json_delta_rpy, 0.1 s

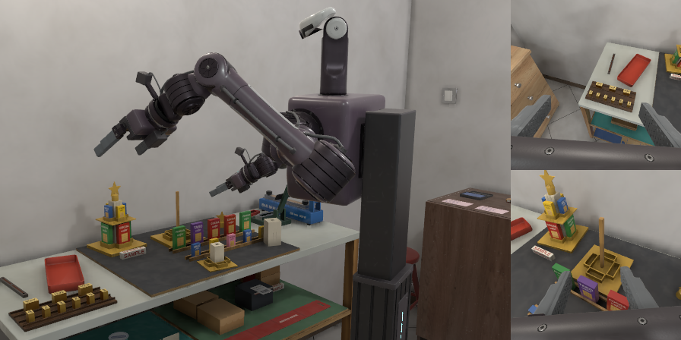R 553 -160 214, 84 23 -49, 28 -96 3, 60. L 323 504 468, 80 7 -60, 1 -99 -11, 110. Base. Camera -529 1318 653, 52 -83 -19, -85 -53 1

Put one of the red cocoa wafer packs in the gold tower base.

{"right": {"position": {"x": 3.2, "y": -3.8, "z": -12.0}, "rotation": {"roll": 0.2, "pitch": 0.2, "yaw": -4.2}}}
